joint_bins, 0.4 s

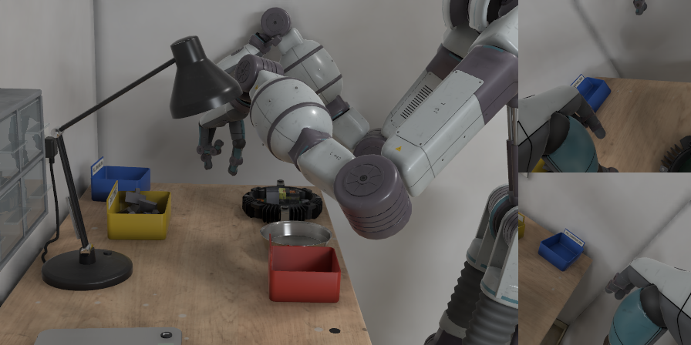R joints 33 11 11 116 17 -107 -9, 644 -320 208, 0 0 -100, 99 10 0, 119, tips 21 -14 152, 30 130 154, 6 130 155. L joints 48 30 -49 113 36 -80 28, 628 6 125, 1 0 -100, -87 49 -1, 31, tips 21 -23 153, 21 -94 155, 9 -54 93. Torso joints 569. Base. Camera 396 1662 567, 8 -96 -27, -100 -9 3

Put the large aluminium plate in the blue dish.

128 128 128 128 128 128 128 255 128 128 128 128 128 128 128 128 128 129 137 124 134 166 144 78 67 128 128 128 128 128 128 128 128 128 128 128 128 128
